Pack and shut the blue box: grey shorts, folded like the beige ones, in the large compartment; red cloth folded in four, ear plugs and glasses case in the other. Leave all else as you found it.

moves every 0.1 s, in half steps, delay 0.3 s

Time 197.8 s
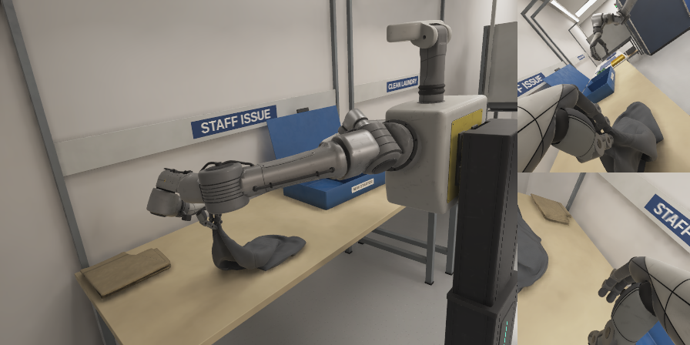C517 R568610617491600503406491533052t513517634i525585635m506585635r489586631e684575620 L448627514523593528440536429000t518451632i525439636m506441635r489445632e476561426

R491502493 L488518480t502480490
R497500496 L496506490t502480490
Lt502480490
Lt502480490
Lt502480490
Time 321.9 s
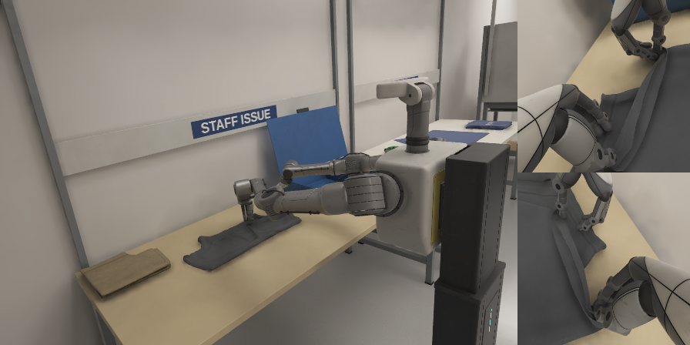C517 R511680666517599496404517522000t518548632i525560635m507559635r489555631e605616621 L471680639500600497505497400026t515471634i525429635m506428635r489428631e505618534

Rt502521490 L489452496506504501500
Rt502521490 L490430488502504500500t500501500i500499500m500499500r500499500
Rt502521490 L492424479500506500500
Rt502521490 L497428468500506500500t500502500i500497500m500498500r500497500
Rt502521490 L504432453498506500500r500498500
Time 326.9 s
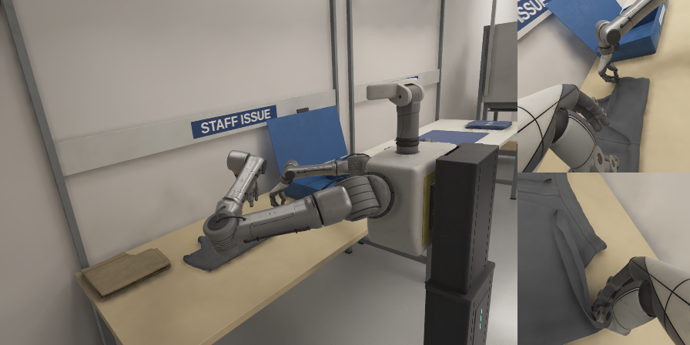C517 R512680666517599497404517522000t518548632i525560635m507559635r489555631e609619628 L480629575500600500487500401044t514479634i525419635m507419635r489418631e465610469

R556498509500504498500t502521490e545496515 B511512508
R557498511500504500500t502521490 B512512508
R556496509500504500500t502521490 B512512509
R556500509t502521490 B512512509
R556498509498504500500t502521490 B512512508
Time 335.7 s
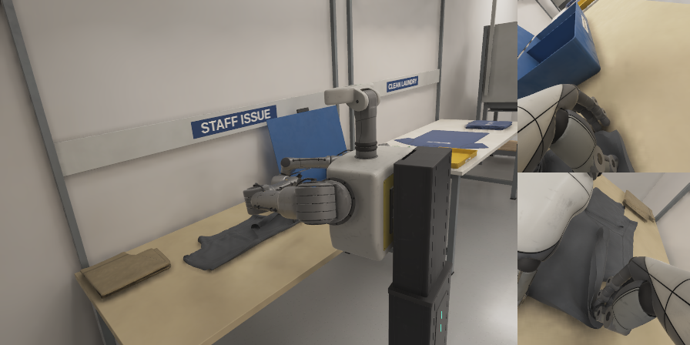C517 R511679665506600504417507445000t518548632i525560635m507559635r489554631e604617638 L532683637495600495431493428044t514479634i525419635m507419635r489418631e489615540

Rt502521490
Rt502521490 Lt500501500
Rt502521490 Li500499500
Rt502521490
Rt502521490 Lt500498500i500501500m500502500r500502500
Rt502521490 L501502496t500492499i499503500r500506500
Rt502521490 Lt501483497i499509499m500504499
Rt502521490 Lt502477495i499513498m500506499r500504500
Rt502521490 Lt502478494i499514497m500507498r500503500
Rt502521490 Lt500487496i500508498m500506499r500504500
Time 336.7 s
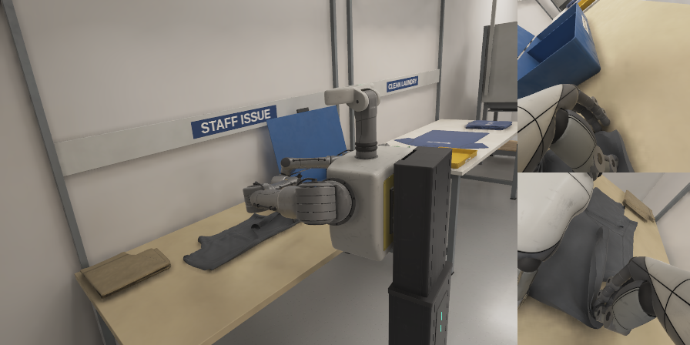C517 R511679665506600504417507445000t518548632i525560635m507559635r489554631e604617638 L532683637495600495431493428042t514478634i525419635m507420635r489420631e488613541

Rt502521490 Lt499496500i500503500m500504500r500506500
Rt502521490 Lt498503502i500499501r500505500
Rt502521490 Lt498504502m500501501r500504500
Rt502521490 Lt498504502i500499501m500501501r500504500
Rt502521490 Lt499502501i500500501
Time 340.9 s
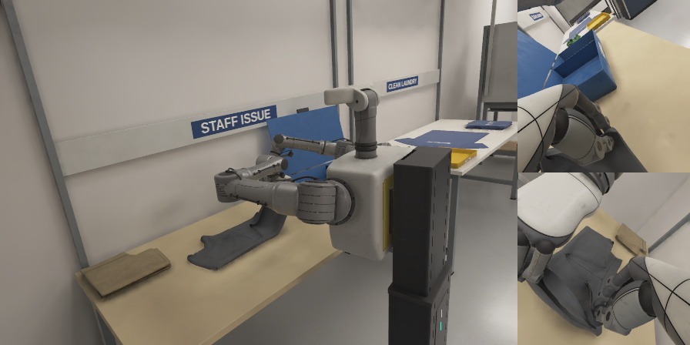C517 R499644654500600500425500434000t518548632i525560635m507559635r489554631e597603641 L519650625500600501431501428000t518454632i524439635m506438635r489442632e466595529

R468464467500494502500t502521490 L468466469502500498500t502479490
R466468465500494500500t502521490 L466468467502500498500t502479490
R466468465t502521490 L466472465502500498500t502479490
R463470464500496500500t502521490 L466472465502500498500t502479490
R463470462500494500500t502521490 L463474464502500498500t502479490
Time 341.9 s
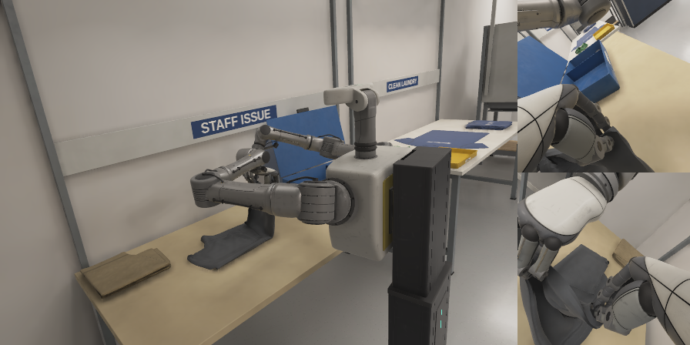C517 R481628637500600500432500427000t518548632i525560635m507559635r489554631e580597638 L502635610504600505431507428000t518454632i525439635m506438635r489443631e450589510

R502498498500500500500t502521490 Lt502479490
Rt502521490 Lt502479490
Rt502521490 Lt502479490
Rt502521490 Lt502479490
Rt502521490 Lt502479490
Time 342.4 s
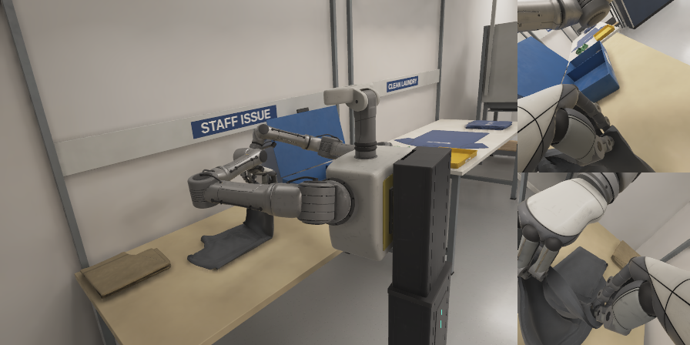C517 R480627636500600500432500427000t518548632i525560635m507559635r489554631e577596637 L501634608505600505431507428000t518454632i525439635m506438635r489443631e448588507

Rt502521490 Lt502479490
Rt502521490 Lt502479490
Rt502521490 Lt502479490
Rt502521490 Lt502479490
Rt502521490 Lt502479490
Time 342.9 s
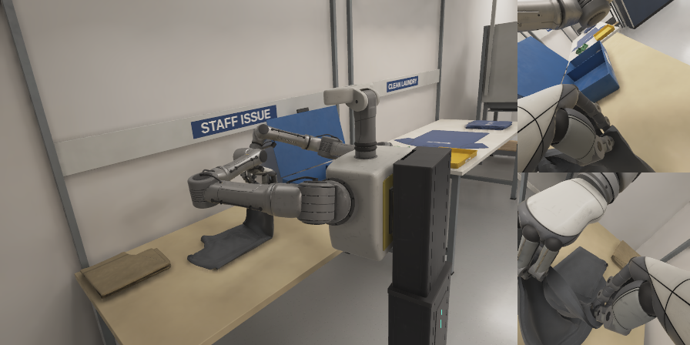C517 R480627636500600500432500427000t518548632i525560635m507559635r489554631e577596637 L501634608505600505431507428000t518454632i525439635m506438635r489443631e448588507

Rt502521490 Lt502479490
Rt502521490 Lt502479490
Rt502521490 Lt502479490
Rt502521490 Lt502479490
Rt502521490 Lt502479490
Rt502521490 Lt502479490
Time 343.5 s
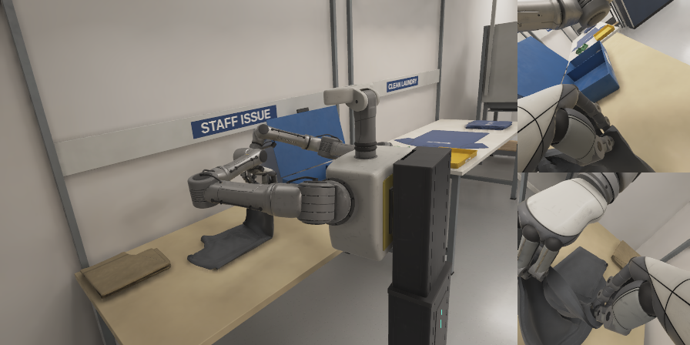C517 R480627636500600500432500427000t518548632i525560635m507559635r489554631e577596637 L501634608505600505431507428000t518454632i525439635m506438635r489443631e448588507

Rt502521490 Lt502479490
Rt502521490 Lt502479490
Rt502521490 Lt502479490
Rt502521490 Lt502479490
Rt502521490 Lt502479490
Rt502521490 Lt502479490 B501505500
Rt502521490 Lt502479490 B502515500
Rt502521490 L497496494t502479490 B504529499
Rt502521490 Lt502479490 B506542500
Rt502521490 Lt502479490 B507552500
Rt502521490 Lt502479490 B508559500
Rt502521490 Lt502479490 B508562499
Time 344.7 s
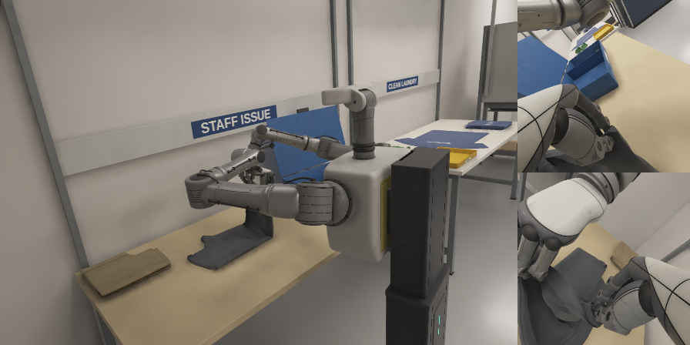C517 R477627634499600500432499427000t518548632i525560635m507559635r489554631e572596633 L499634606504600504431506428000t518454632i525439635m506438635r489443631e443588503

Rt502521490 L504498499t502479490 B508560499
Rt502521490 Lt502479490 B508556500
Rt502521490 Lt502479490 B507548500
Rt502521490 Lt502479490 B505538500
Rt502521490 Lt502479490 B503525500
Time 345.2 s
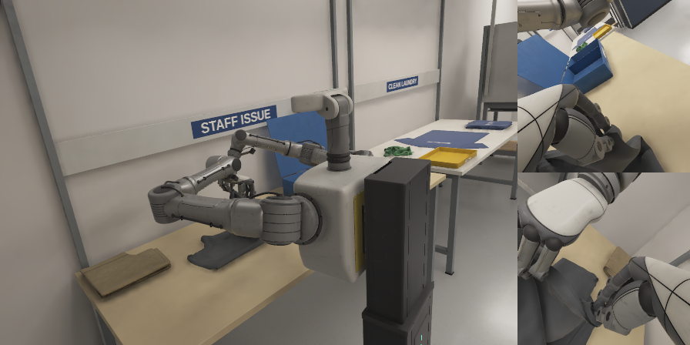C517 R454627614500600500432500427000t518548632i525560635m507559635r489554631e550596613 L475634586505600505431507428000t518454632i525439635m506438635r489443631e421588483

Rt502521490 Lt502479490
Rt502521490 Lt502479490
Rt502521490 Lt502479490
Rt502521490 Lt502479490
Rt502521490 Lt502479490
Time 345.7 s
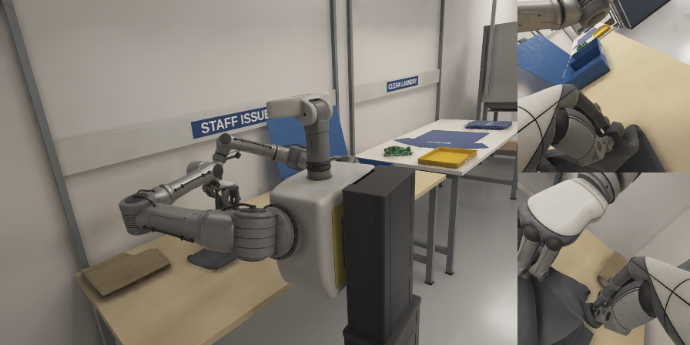C517 R439627600500600501432500427000t518548632i525560635m507559635r489554631e537596602 L460634572505600505431508428000t518454632i525439635m506438635r489443631e407588472

Rt502521490 Lt502479490
Rt502521490 Lt502479490
Rt502521490 Lt502479490
Rt502521490 Lt502479490
Rt502521490 Lt502479490
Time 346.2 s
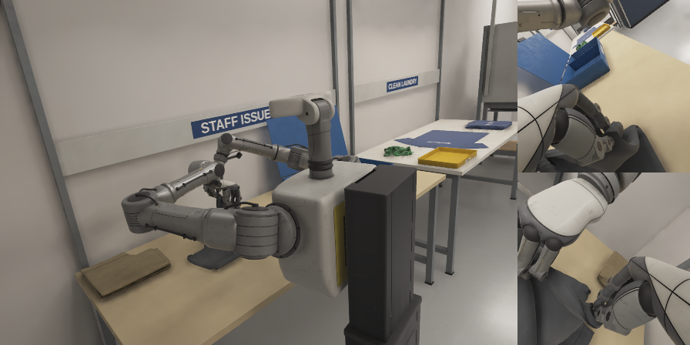C517 R439627601500600500432500427000t518548632i525560635m507559635r489554631e537596602 L460634573505600505431507428000t518454632i525439635m506438635r489443631e408588472

Rt502521490 Lt502479490
Rt502521490 Lt502479490
Rt502521490 Lt502479490
R501498496500502500500t502521490 L501498496502500500500t502479490
R501498496498508498500t502521490 L499498496504500497500t502479490
R499496496497516496500t502521490 L499498494505500495500t502479490
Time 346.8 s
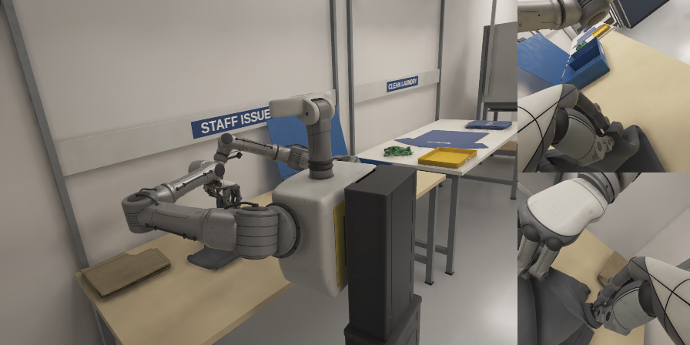C517 R440627601500600500432500427000t518548632i525560635m507559635r489554631e537596602 L461634573505600505431507428000t518454632i525439635m506438635r489443631e408588472

R500496498497524496500t502521490 L497498494508500490500t502479490
R500498498495528495500t502521490 L497498494510500490500t502479490
R499498496493530495500t502521490 L499498492510500490500t502479490
R497496496495530495500t502521490 L499500492510500490500t502479490
R500496498495530495500t502521490 L497500494510500490500t502479490
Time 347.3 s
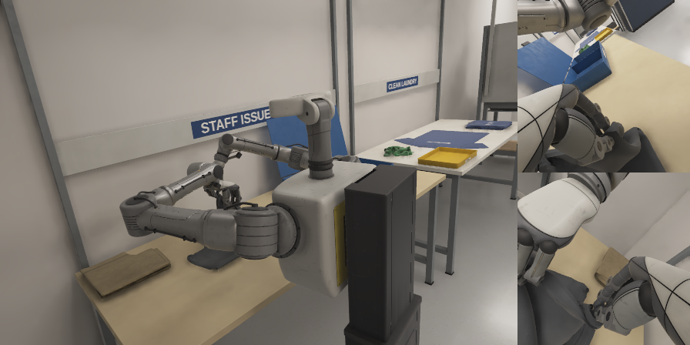C517 R440627601502600498424500435000t518548632i525560635m507559635r489554631e539596602 L461634573509599509431512429000t518454632i525439635m506438635r489443631e406591470

R499498496495530497500t502521490 L497500494512500488500t502479490m500509496
R500498498495530497500t502521490 L499500494512500488500t502479490
R500498498495530495500t502521490 L499500492510500490500t502479490
R499496496493530495500t502521490 L499498494510500490500t502479491
R499498496493530495500t502521490 L499500494510498490500t502479491
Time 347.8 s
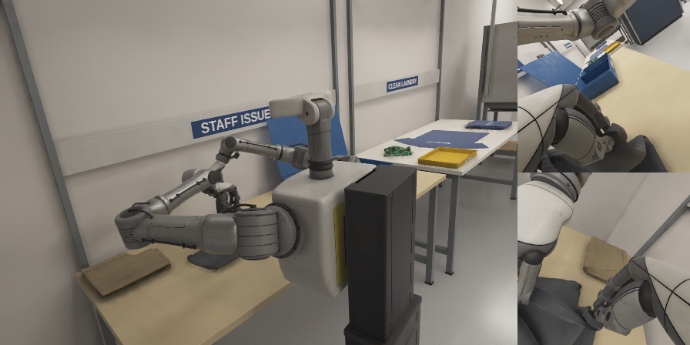C517 R439627600505600492409501458000t518548632i524560635m507559635r489554631e542596603 L460634573518597518433526430000t518454632i525439635m506438635r489443631e404598465

R500498498495530495500t502521490 L497500494510498490500t502479490
R500498498495530497500t502521490e502494502 L497498494508500490500t502479490i498515494
R502496498494530499500t502521490 L499500494507500493500t502479490
R502498498492528499500t502521490 L501500494505500495500t502479490
R502500498492528499500t502521490 L501500496504500497500t502479490
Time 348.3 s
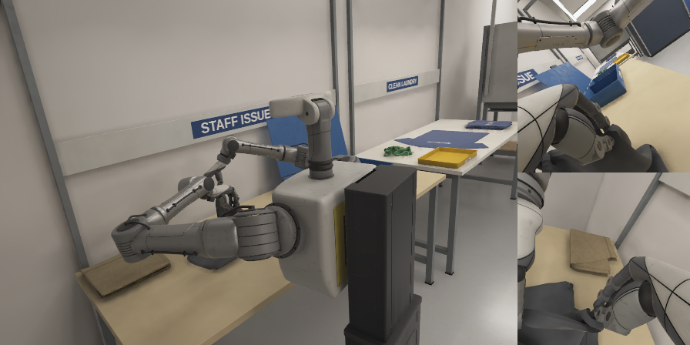C517 R439627600507599484401505485000t518548632i524560635m507559635r489554631e545596604 L460634572526592528436538433000t518454632i525439635m506438636r489443631e403605460

R502498498492530499500t502521490 L499498496504500497500t502479490
R502496498492530499500t502521490 L499498496503500495500t502479490
R502496498492530499500t502521490 L499498494503500495500t502479490
R501498496494530499500t502521490 L499500494504500497500t502479490
R501500496494530499500t502521490 L499500496506500497500t502479490
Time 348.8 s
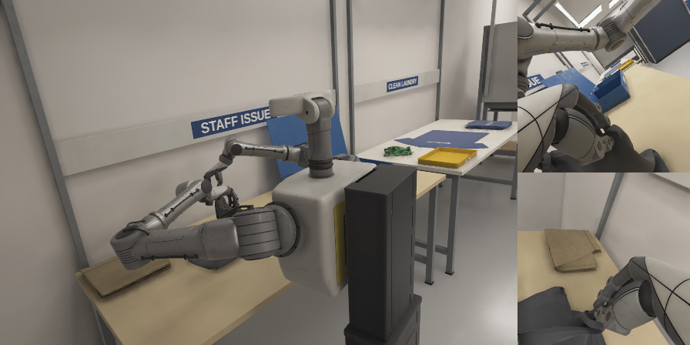C517 R439627600503597476401506511000t518548632i524560635m507559635r489554631e549596605 L460635572530590532438544435000t518454632i526439635m506438636r489443631e403608457

R500498498492530499500t502521490 L501498496t502479490
R500496498492530499500t502521490e504496501 L501498496503500495500t502479490
R502498498492528499500t502521490 L499498496503500495500t502479490e502514498
R501498496492528499500t502521490 L499500494503500495500t502479490e501510496
R501496496492530499500t502521490 L499498494506500497500t502479490
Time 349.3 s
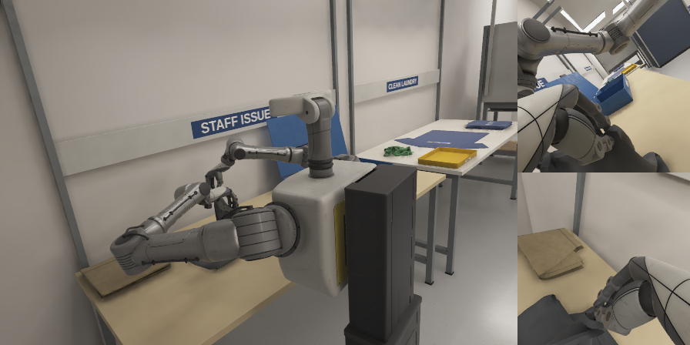C517 R439627600496595469408509538000t518548632i524560635m507559635r489554631e552597605 L459635572533588535440548437000t518454632i526439635m506438636r489443631e403611456

R503500495494528499500t502521490 Lt502479490
R502498498496522499500t502521490 L501498496504500497500t502479490
R502498498496514501500t502521490 Lt502479490
Rt502521490 Lt502479490
Rt502521490 Lt502479490
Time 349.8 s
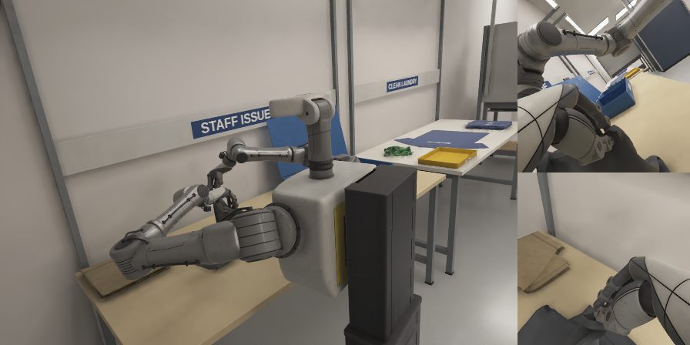C517 R439626600488592464421513560000t518548632i524560635m507559635r489554631e553596606 L459635571536585538441552438000t518454632i526439635m506438636r489443631e402613454

Rt502521490 Lt502479490
Rt502521490 Lt502479490
Rt502521490 Lt502479490
Rt502521490 Lt502479490
Rt502521490 Lt502479490
Rt502521490 Lt502479490
Rt502521490 Lt502479490
Rt502521490 Lt502479490
R497498494t502521490 L497500496t502479490
R490502488t502521490 L492504489t502479490
R480508479t502521490 L484508480502500498500t502479490
R470516469498500500500t502521490 L475514474504500497500t502479490
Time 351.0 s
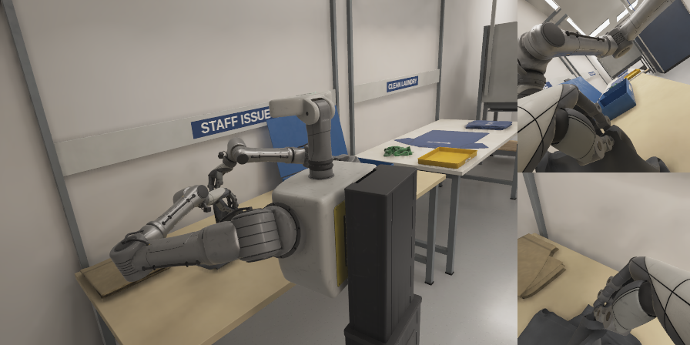C517 R439627600485592463425514565000t518548632i524560635m507559635r489554631e554596606 L459635571537585539442553439000t518454632i526439635m506438636r489443631e402614454

R463520464t502521490 L468520469504500497500t502479490
R461524462498502502500t502521490 L468522467503502495500t502479490
R463526464499502504500t502521490 L470524469503502495500t502479490
R466528465t502521490 L471526471503500495500t502479490
R466528467498500502500t502521490 L473526472504500497500t502479490
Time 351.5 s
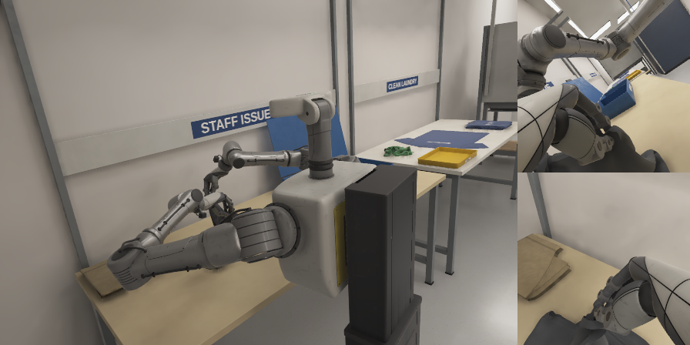C517 R433630594485591462425515564000t518548632i524560635m507559635r489554631e548599604 L454638567538583540442555440000t518454632i526439635m506438636r489443631e402618448

R468528467496500503500t502521490 L473526472504500497500t502479490
R470530469t502521490 L475528474503500495500t502479490e506526475
R471534471498500502500t502521490 L478530475t502479490
R471536471498502500500t502521490 L478530475502500498500t502479491
R471536473498502500500t502521490 L478532477t502479491
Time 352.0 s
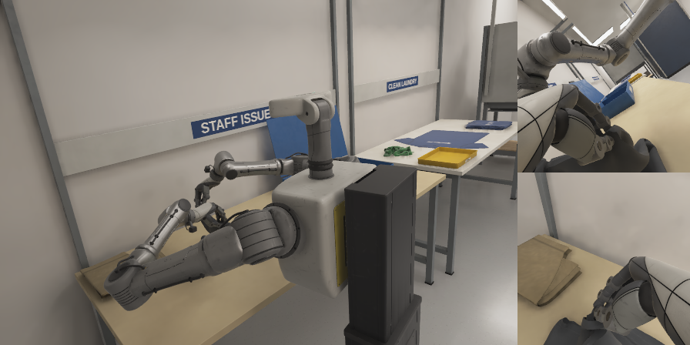C517 R423638586483590460425514565000t518548632i524560635m507559635r489554631e539605601 L447645559541581543444559442000t518454632i526439635m506438636r489443631e403627438

R473538472498500500500t502521490 L478534477502500498500t502479490
R473540472498500500500t502521490 L480534479504500497500t502479490r500501500
R473542474t502521490 L482534481t502479490m500510496
R476544476498500500500t502521490 L484538480502500498500t502479490
R480544477t502521490 L485536482t502479490
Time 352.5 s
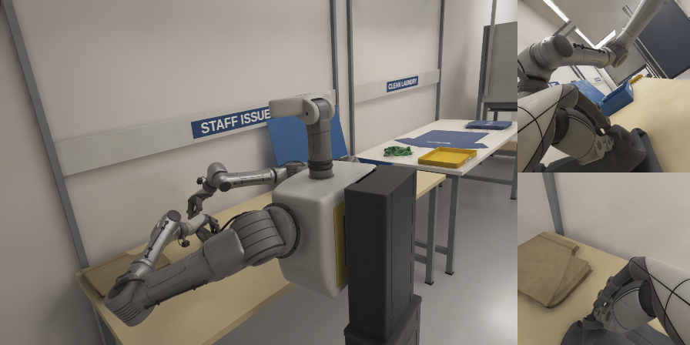C517 R415648578483589459425516564000t518548632i524560635m507559635r489554631e531612597 L440654553543579545446562443000t518454632i526439635m506437636r489443631e405633432

R485534482498502500500t502521490 L487530486t502478490
R490522488t502521490 L492520491502500500500t502478490
R497510494500500500500t502521490 Lt502478490
Rt502521490 Lt502478490
Rt502521490 Lt502478490
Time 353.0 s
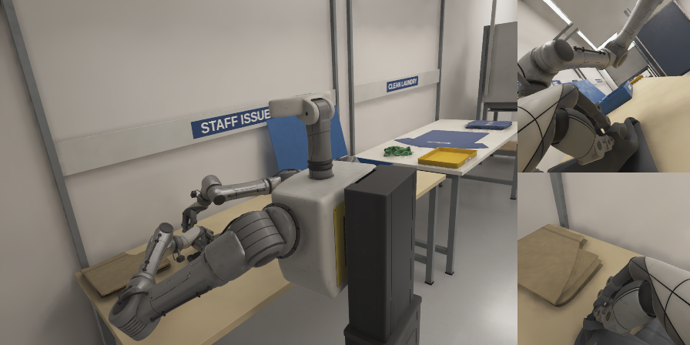C517 R408659572483589457425517564000t518548632i524560635m507559635r489554631e525619592 L435664549544577546447564444000t518454632i526439635m506437636r489444631e408640427

Rt502521490 Lt502478490i496516494
Rt502521490 Lt502478490
Rt502521490 Lt502478490
Rt502521490 Lt502477489r500501500
Rt502521490 L502498500t502477489i498516493
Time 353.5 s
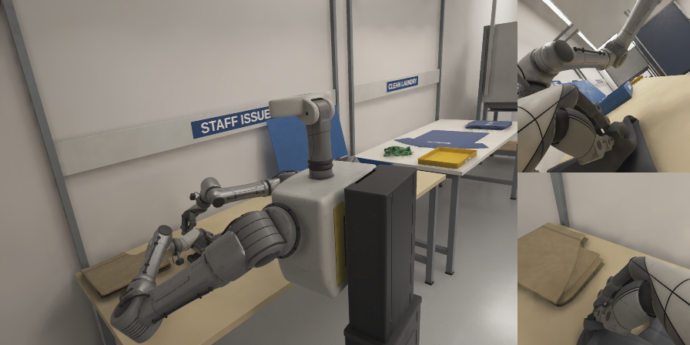C517 R408661572484589457425517564000t518548632i524560635m507559635r489554631e524620591 L435665549544576547447564445000t518454632i525439636m506438636r489444631e409641427

Rt502521490 Lt502477489
Rt502521490 Lt502477489
Rt502521490 Lt502477489
Rt502521490 Lt502477489
R499502496500500498500t502521490 L502500498t502477489
R497506494497500496500t502521490 L499504496t502477489
R492514491497500492500t502521490 L497510492t502477489e500502502
R490520490496500490500t502521490 L494516491t502477489e502504502
R490524490496498489500t502521490 L494518491t502477489e504508501
R490526492496498489500t502521490 L494518491t502477489e506510501
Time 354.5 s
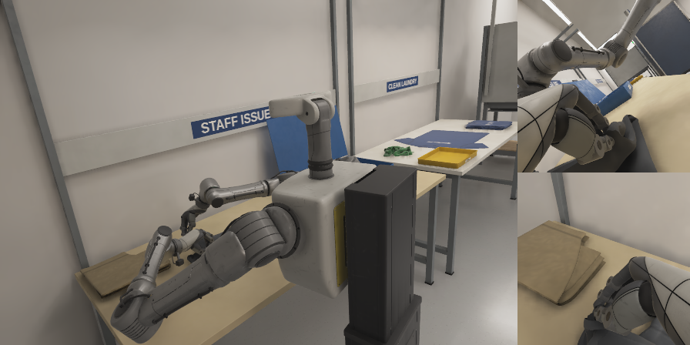C517 R407661571485589456426519564000t518548632i524560635m507559635r489554631e523620591 L435666549544577547447564445000t518454633i523439635m506438636r489445631e409642427

R490526492496500489500t502521490 L497518492t502477489
R492524491496500489500t502521490 L497518492t502477489
R493526493496498489500t502521490 L497518492t502477489
R493526493496498489500t502521490m499493497 L497516494t502477489
R495528495496500487500t502521490 L499516494t502477489
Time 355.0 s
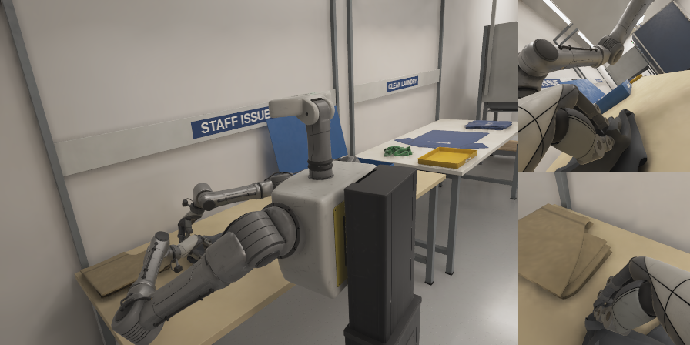C517 R404669569495588452428530562000t518548632i524560635m507559635r489554631e516620586 L433671546545576547447565445000t518454633i523439635m506438636r489445631e410643426

R495528495496500487500t502521490 L499518494t502477489
R497522496496498490500t502521490 L499514496t502477489
R498516498497498492500t502521490 L502510498t502477489
R500508500t502521490 L502506498t502477489
R502502498t502521490 Lt502477489
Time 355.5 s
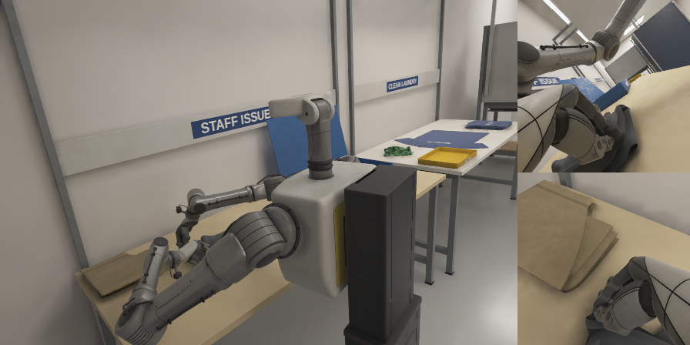C517 R402677567506585448431541559000t518548632i524560635m506559635r489554631e508620581 L432676545545576547447565445000t518454633i523439635m506438636r489445631e411646425

Rt502521490e494492499 Lt502477489
R504498499t502521490 Lt502477489
Rt502521490 Lt502477489
Rt502521490 Lt502477489
Rt502521490 Lt502477489
